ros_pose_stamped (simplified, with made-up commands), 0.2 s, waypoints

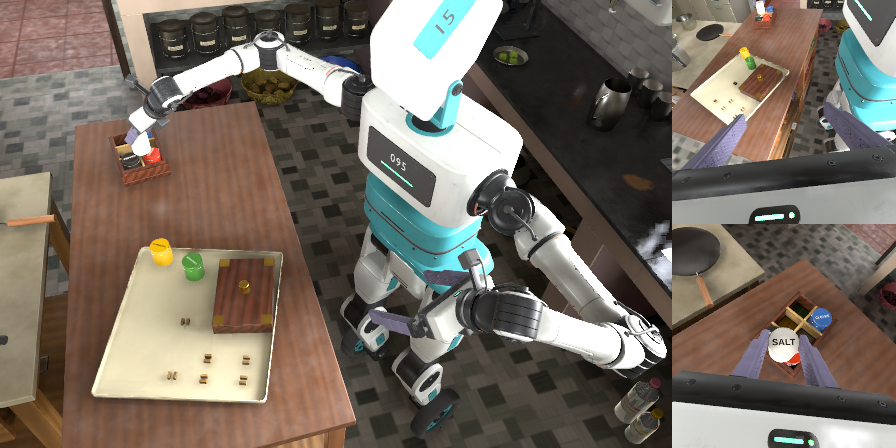R 463 -708 157, 22 -58 -78, -93 -36 0, 49. L 340 234 337, 3 -76 -65, -100 -3 0, 128. Base. Camera 819 601 1164, -44 -52 -74, -79 62 3
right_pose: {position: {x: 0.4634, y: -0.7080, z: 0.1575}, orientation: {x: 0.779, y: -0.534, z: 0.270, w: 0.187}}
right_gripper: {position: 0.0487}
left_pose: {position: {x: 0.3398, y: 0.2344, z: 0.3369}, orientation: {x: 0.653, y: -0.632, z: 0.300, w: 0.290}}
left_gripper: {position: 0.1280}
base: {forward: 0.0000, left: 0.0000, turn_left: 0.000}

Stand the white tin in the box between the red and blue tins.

right_pose: {position: {x: 0.4396, y: -0.7520, z: 0.1516}, orientation: {x: 0.750, y: -0.573, z: 0.262, w: 0.201}}
right_gripper: {position: 0.0439}
left_pose: {position: {x: 0.3399, y: 0.2344, z: 0.3368}, orientation: {x: 0.653, y: -0.632, z: 0.300, w: 0.290}}
